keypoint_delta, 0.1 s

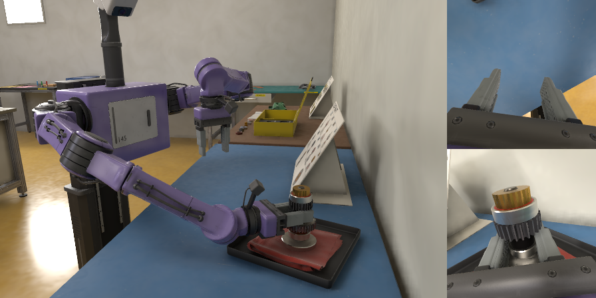R 182 376 773, 94 3 33, 33 0 -94, 38. L -34 270 969, 1 100 1, -90 1 -44, 62. Base. Camera 466, -1 27 96, 100 2 0

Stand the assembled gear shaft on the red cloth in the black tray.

R499499501502499491496499510 L498499501501500500501500500 B500500500
